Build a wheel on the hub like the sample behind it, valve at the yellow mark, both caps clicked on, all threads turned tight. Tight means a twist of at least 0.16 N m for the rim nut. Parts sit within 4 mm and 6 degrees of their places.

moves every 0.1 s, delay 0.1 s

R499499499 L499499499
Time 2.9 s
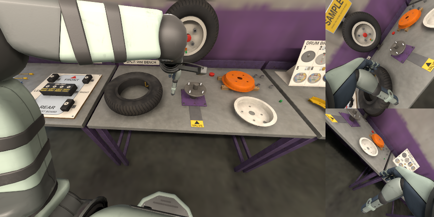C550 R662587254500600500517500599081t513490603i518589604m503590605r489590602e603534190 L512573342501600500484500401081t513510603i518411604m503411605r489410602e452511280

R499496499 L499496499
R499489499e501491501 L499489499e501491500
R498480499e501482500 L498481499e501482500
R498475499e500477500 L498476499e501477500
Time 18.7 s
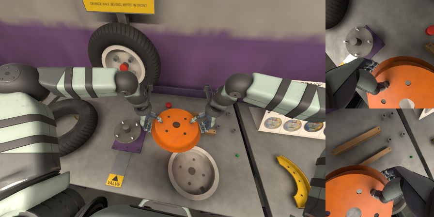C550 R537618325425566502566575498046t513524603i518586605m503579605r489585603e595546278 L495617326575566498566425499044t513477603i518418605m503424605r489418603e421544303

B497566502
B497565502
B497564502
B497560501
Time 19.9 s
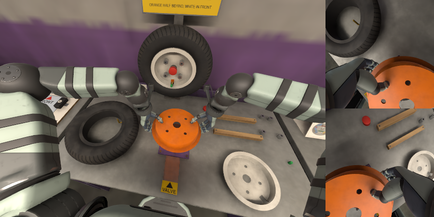C550 R538618325425566502566575498046t513524603i518586605m503579605r489585603e597547278 L496617327575566498566425499044t513477603i518418605m503424605r489417603e423544303

hold
Rm501489500r500496501
hold
hold
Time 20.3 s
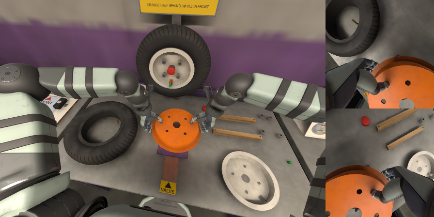C550 R537618325425566502566575498046t513524603i517585605m503579605r489585602e595547278 L495617326575566498566425499044t513477603i518418605m503424605r489417603e421545303

hold
hold
R498499498 L504498498
R498505496500500498500 L504505497500501501500
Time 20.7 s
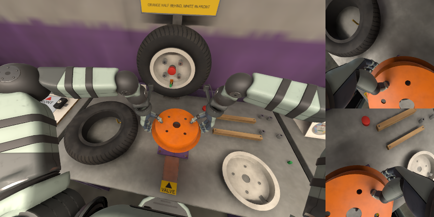C550 R537618325425566502566575498046t513524603i517585605m503579605r489585603e595546278 L495617326575566498566425499044t513477603i518418605m503424605r489417603e421545303

R497512494500501498500 L503513497500502500500
R497516494500501498500 L503517497
R497516496500501498500 L503517498
R498515497 L503515498501501501500
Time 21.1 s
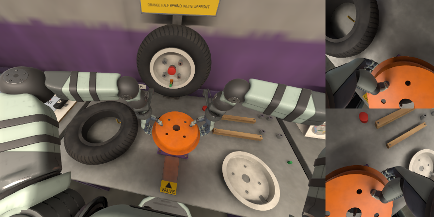C550 R537625324425566504566575496046t513524603i517585605m503579605r489585603e596550279 L496624326576565497565424498044t513477603i518418605m503424605r489417603e421548305

R497512497 L503512498t503477492
R497506497
L502500498
hold
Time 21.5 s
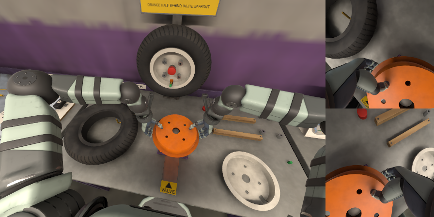C550 R537629324425566504566575496046t513524603i517585605m503579605r489585603e596552279 L496628326576565497565424497044t513477603i518418605m503424605r489417603e422550306

hold
R497500500 L503500499
R497502501500499497500i500483503 L503503500500500501500
R497504500 L503505500
R497506499 L502506499
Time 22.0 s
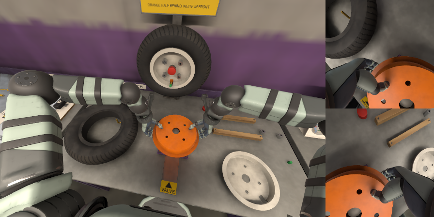C550 R537630324426567504567574496046t513524603i517585605m503579605r489585603e596552280 L496629326576565496565424497044t513477603i518418605m503424605r489417603e422551306

R497508498500500499500 L502508498500501501500
R497510498 L503509498
R498511498 L503511499
R498512499 L503512499
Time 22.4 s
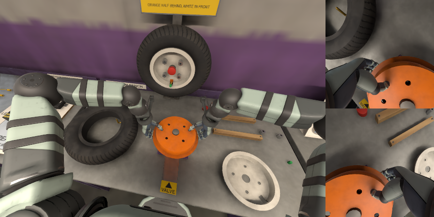C550 R537634324426567504567574496046t513524603i518586605m503579605r489585603e596554281 L496633326576565496565424498044t513477603i518418605m503424605r489418603e422553307

R497512499 L502511498
R497510499 L502509498
R497505498 L502505498
hold
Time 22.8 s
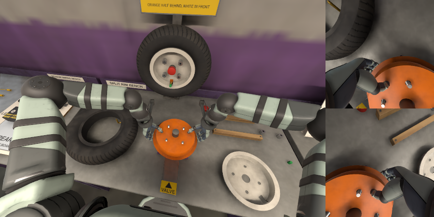C550 R537639324426567504567574496046t513524603i518586605m503579605r489585603e596557282 L495639326576565496565424498044t513477603i518418605m503424605r489418603e423556308

hold
R499498499t502517494i499487502m500491499r500497500 L502497499t503482495i498513501m500510499
R500498499t501506499i500496501m500497500r500499500 L500497499t501494499i499505501m500503500r500501500
R501498499t500499500i500501500m500501500r500501500 L499497499t500501500i500499500m500499500r500499500
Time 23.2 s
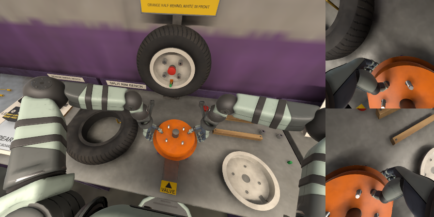C550 R537640324426567504567574496046t513523603i518585605m503579605r489584603e596558282 L496640326576565496565424497044t513478604i517418605m503424605r489418603e423557308

R502498499 L498498499
R503498498i500501500m500501500r500501500 L497498499m500499500r500498500
R505498498t500500499r500501500 L495498499t500501500i500500501r500498500
R508497498t500498500i500502499m500502500r500503500 L492496499t500503500i500498501m500498500r500496500
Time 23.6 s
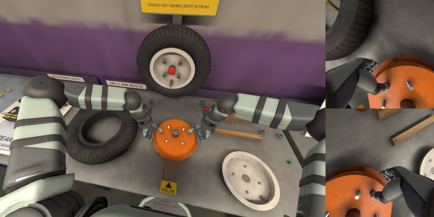C550 R538640324426567504567574496051t513522603i518588605m503582606r489586603e596557282 L495640326576565496565424497048t513480604i518416605m503422605r489417603e423556308

R510493499t500490501m500506500 L490493499t500509500i500495499m500494499r500496500
R509484499t500483501m500509499r500502500 L490484500t500516501i500495499m500491500r500496499
R508474498t500478501i500501500m500506500r500501500 L491474500t500521501m500490499e489489492
R509464498t500477500r500501500e504485490 L491464499t500520500i500498499m500494500e489486490
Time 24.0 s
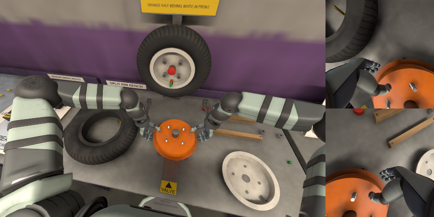C550 R541637324427568504568573496062t513514604i518589604m503587606r489589603e598555280 L492637327575566496566425497061t513488604i518413605m503415605r489412603e420554306

R510458500500499499500t500483499e502481490 L490459497500499501500t500516498m500498500
R509459508501492496500e488474497 L491459491499492505500r500499500
R506464517502485492500e471466504 L494464482498485509500m500501500
R502478526502478488500 L498478474498479512500e520472495
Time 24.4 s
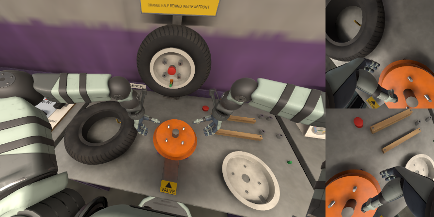C550 R545621326428570501570572500081t513491604i518590604m503590606r489590603e598547277 L488621326574568499568426500081t513509604i518411604m503410605r489411602e416547302

R499490531503475487500 L502491470497475514500e531472498
R497498531503474487500 L504498470497474515500e538475500
R498499529503476487500 L504500472497476515500e538477498
R498498521503481490500 L503499477498482511500e530484498
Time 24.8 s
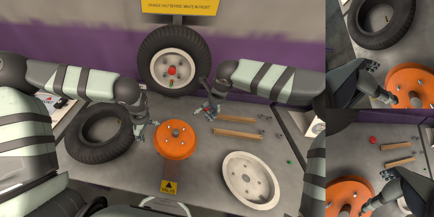C550 R546616339447582480576557531081t513490603i518590604m503590606r489590603e574538285 L488616314554582520576443531081t513510603i518411604m503410605r489410602e431533300

R498498513502487493500 L502499484498487507500
R499499505501493497500 L501499491499493504500
hold
R500500499
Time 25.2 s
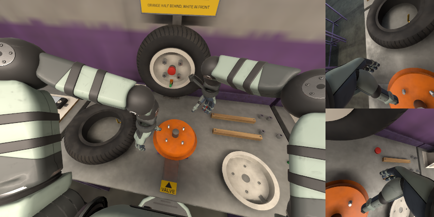C550 R546616344458587474575549544081t513490603i518590604m503590606r489590603e568538287 L488616309542587526575451544081t513510603i518411604m503410605r489410602e436531300

hold
hold
hold
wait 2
Li500499500
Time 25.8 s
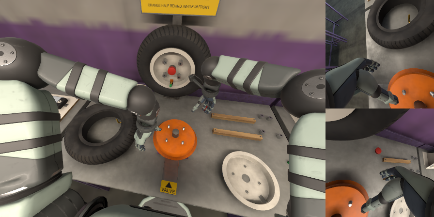C550 R546616344458587474575549544081t513490603i518590604m503590606r489590603e568538286 L488616309542587526575451544081t513510603i518410604m503410605r489410602e436531299

Lt500505499i500494498m500497499r501499500
Lt499512495i500487493m500490495r501494497
Lt499517490i500482488m500484490r500487492
Lt499516488i500485488m500483488r500485490
Lm500488490r500486489
Lr500491492
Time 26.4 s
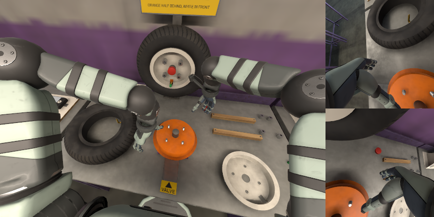C550 R546616344458587474575549544081t513490603i518590604m503590606r489590603e568538286 L488616309542587526575451544081t512527594i518394595m503396596r489398596e436531299

Lt500502498r500495495
Lt501501499
Rt500499500
Rt500495498i500505497m500502498r500501499
Rt499488494i500513493m500509495r500506497
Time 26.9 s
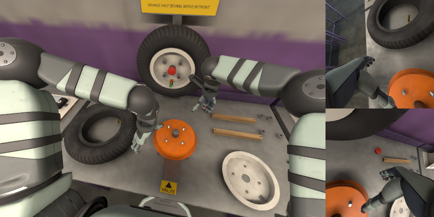C550 R546616344458587474575549544081t513489603i518590604m503590606r489590602e568538286 L488616309542587526575451544081t513531589i518390590m503390591r489389587e436531299

Rt500483489i500518488m500513491r501510494
Rt500485488i500517487m500518487r500517489
Rt500490491i500512490r500513491
Rr500508494
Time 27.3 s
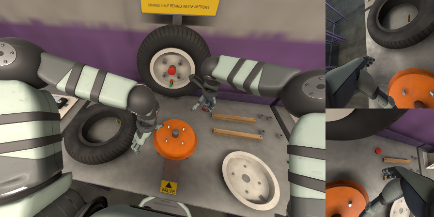C550 R546616344458587474575549544081t513474594i518605596m503603597r490600597e568538286 L488616309542587526575451544081t513531589i518390590m503390591r489389587e436531299

Rr500506495
Rt500499499
B501502502
Rr500501499 B503510511
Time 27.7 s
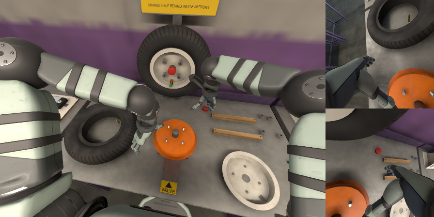C550 R546616344458587474575549544081t513469589i518610590m503611591r489611588e568538287 L488616309542587526575451544081t513531589i518390590m503390591r489389587e435531300

B506522525
B510535541
B513547553
B515555562
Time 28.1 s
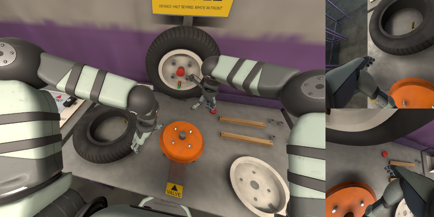C550 R545616345457587474574550545081t513469589i518610590m503611591r489611588e560538291 L486616309541587526576451544081t513531589i518390590m503390591r489389587e428531301

B515560567
B515561569
R503498496501500500500 B515558566
R502498496 B514552560
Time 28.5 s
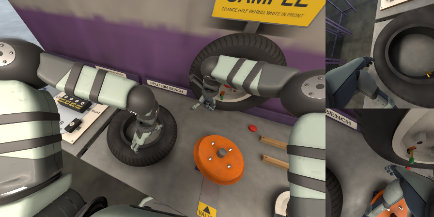C550 R546616343458587474575549544081t513469589i518610590m503611591r489611588e569537285 L488616308542587525575451544081t513531589i518390590m503390591r489389587e436530298

R502499497 B512544550
B509533538
B505520524
hold
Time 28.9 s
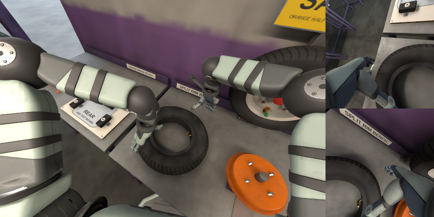C550 R547616343459587474575549545081t513469589i518610590m503611591r489611588e570537286 L489616308542587526575451544081t513531589i518390590m503390591r489389587e437530298

hold
hold
hold
hold
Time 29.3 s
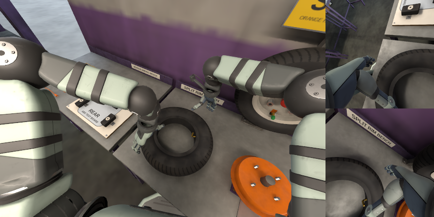C550 R546616344458587474575549545081t513469589i518610590m503611591r489611588e568537287 L488615308541587526576451544081t513531589i518390590m503390591r489389587e436530300

hold
hold
hold
hold
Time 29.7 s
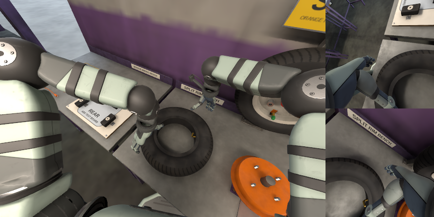C550 R546616344458587474575549545081t513469589i518610590m503611591r489611588e569538286 L488616308542587526575451544081t513531589i518390590m503390591r489389587e436531299

hold
hold
hold
hold
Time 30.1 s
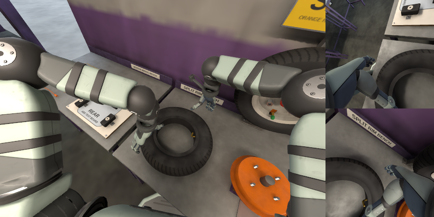C550 R546616344458587474575549545081t513469589i518610590m503611591r489611588e568538286 L488616309542587526575451544081t513531589i518390590m503390591r489389587e435531300

hold
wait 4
R501499499
hold
hold
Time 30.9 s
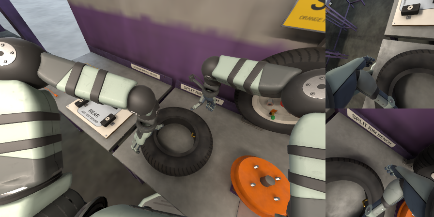C550 R546616344458587474575549545081t513469589i518610590m503611591r489611588e569538286 L488616309542587526575451544081t513531589i518390590m503390591r489389587e436531299

hold
R501509499502500497500t500503503i500495504m500497503r500496503 L499509499498500504500t500497503i500504503m500503503r500503503
R501520500505500493500t500506506i500491507m500493506r500492506 L498518499496500507500t500493506i500507506m500507506r500507506
R503531501507500490500t500510508i500488508m500490508r500489508 L499527500493500510500t500490508i500510508m500510508r500510508
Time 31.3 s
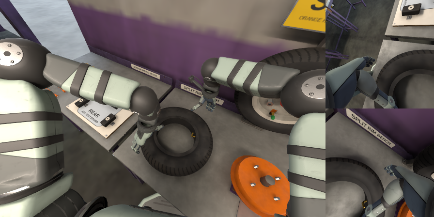C550 R547620344462590477577544546081t513471592i518606593m503608593r489608591e568539287 L487619309537590523578456545081t513529592i518393592m503392593r490392590e440532302

R503535501508500489500t500510507i500493505r500495504 L499532500492500512500t500490507r500510507e538511510
R502536500507500490500i500495504m500494504r500495504 L498534499493500511500i500505504m500505504r500505503e538513509
R502534500506500492500t500502502i500498501m500499500r500496503 L498532499495500509500t500498502i500503501m500501500r500503502
R500531499505500494500t500506503i500490504m500494502 L498531498497500506500t500494502i500510504m500505502
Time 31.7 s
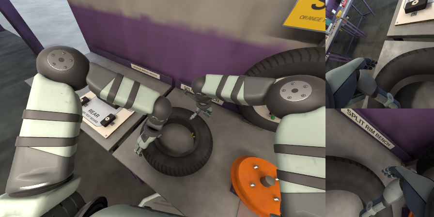C550 R548633345474595485582530549081t513481598i518599599m503600599r489601596e566543290 L486632308524596514583472549081t513519599i518400598m503400599r490401596e450536304

R500528499503500495500t500495496i500499500m500498501r500498501 L499528498498500505500t500505496i500502501m500502501
R500524499502500496500t500498498 L499523499498500503500t500502498
R500519499502500497500t500502501i500501500 L500518499499500502500t500498501i500498499
R500510499t500516506i500492503m500496501 L499510499t500484506i500507502m500504501
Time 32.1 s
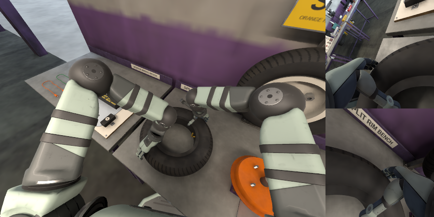C550 R549645345481597489584522550081t513480597i518596600m503597600r489598598e562550293 L486643308518598511584479550081t513520597i518404600m503402600r490402597e459544308

Rt500500501i500501499m500501500 L500503498t500500501i500499500m500500501
Rt500497498m500501500 Lt500497501i500501501m500502501
R500499498t500493497i500506498 Lt500506498i500496499m500498500
Rt500499500i500501500m500499501r500498501 Lt500502499i500500501m500501501r500501501
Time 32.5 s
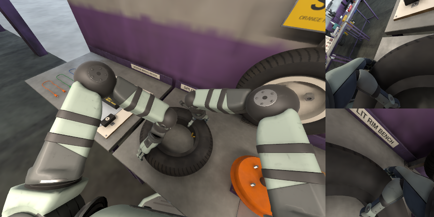C550 R548646346482598489584521550081t513483600i518596600m503597601r489598598e562552294 L486645308517598511584480550081t513515601i518405601m503404601r490402597e460546309

Rt500505503i500496503m500495503r500495503 Li500504502m500505503r500504503
Rt500509505i500492505m500492505r500491504 Li500508504m500509504r500508505
Rt500511505i500490505m500489504r500489503 Li500510504m500511503r500510504
Rt500503501i500489503m500489502r500489502 Li500511503m500511502r500511502
